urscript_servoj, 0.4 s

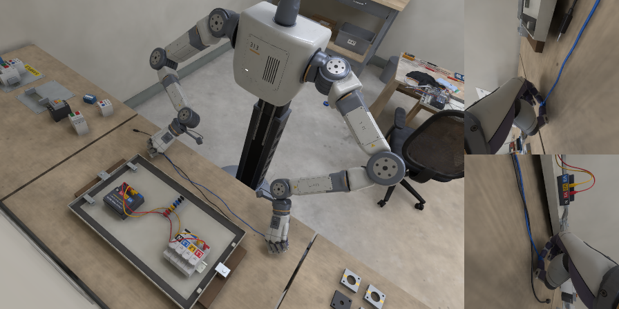R joints 20 46 -67 117 -15 -87 46, 434 -263 2, 12 -60 -79, 98 19 0, 0, tips 17 36 107, 19 57 109, 7 44 74, -10 40 66, -21 39 60. L joints 65 59 -117 111 4 -78 76, 456 390 2, 1 62 -79, -100 2 0, 0, tips 17 -35 107, 18 -57 109, 7 -44 74, -10 -40 66, -21 -39 59. Torso joints 806. Base. Camera 938 361 942, -58 -29 -76, -58 80 14
servoj([0.3545, 0.8030, -1.1650, 2.0368, -0.2604, -1.5159, 0.7962]) # right
rq_move(255) # right
set_thumb([0.017, 0.036, 0.107]) # right
set_index([0.019, 0.057, 0.109]) # right
set_middle([0.007, 0.044, 0.074]) # right
set_ring([-0.010, 0.040, 0.066]) # right
set_little([-0.021, 0.039, 0.060]) # right
servoj([1.1406, 1.0260, -2.0431, 1.9338, 0.0772, -1.3557, 1.3285]) # left
rq_move(255) # left
set_thumb([0.017, -0.035, 0.107]) # left
set_index([0.018, -0.057, 0.109]) # left
set_middle([0.007, -0.044, 0.074]) # left
set_ring([-0.010, -0.040, 0.066]) # left
set_little([-0.021, -0.039, 0.059]) # left
set_torso([0.806])
set_base([0.000, 0.000, 0.0000])

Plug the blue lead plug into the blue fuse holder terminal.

set_thumb([0.021, 0.058, 0.091]) # right
set_index([0.024, 0.035, 0.092]) # right
set_middle([0.007, 0.044, 0.070]) # right
set_ring([-0.010, 0.040, 0.062]) # right
set_little([-0.020, 0.039, 0.056]) # right
set_thumb([0.021, -0.057, 0.090]) # left
set_index([0.023, -0.035, 0.092]) # left
set_middle([0.007, -0.044, 0.069]) # left
set_ring([-0.010, -0.040, 0.061]) # left
set_little([-0.020, -0.039, 0.055]) # left
set_base([0.000, 0.000, -0.0002])
